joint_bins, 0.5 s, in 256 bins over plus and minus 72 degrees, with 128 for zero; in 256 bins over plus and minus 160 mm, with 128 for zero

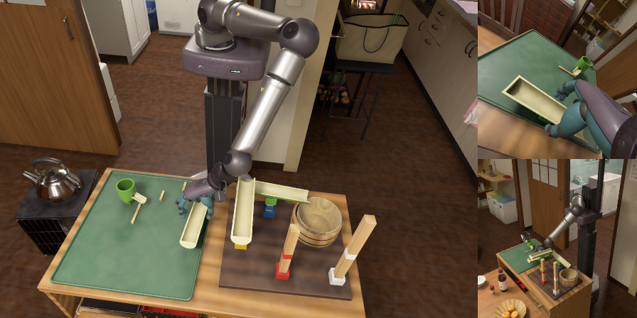R joints -50 84 -40 87 12 31 117, 536 48 59, 14 0 -99, 4 -100 0, 63, tips 15 8 124, 23 86 126, 6 86 125, -10 41 66, -21 39 60. Torso joints 875. Base. Camera 1071 245 853, -71 -10 -70, -18 98 4

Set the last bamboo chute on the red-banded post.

128 128 128 128 128 128 128 127 128 134 128 128 122 128 128 121 128 128 128 128 128 128 128 128 128 128 128
